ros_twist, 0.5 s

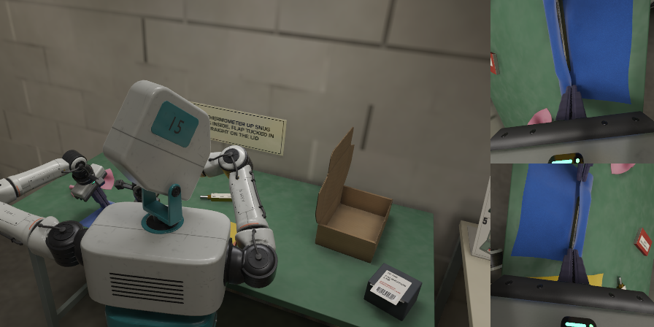R 441 171 33, 48 13 -87, 86 -27 43, 2. L 501 361 26, 40 -13 -91, -87 27 -42, 2. Camera -712 -258 901, 88 7 -47, 11 -99 5

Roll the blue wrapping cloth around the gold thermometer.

right_twist: {linear: {x: -0.004, y: 0.002, z: 0.020}, angular: {x: 0.00, y: -0.01, z: 0.00}}
right_gripper: {position: 0.017}
left_twist: {linear: {x: -0.006, y: 0.003, z: 0.016}, angular: {x: 0.00, y: 0.00, z: 0.00}}
left_gripper: {position: 0.009}
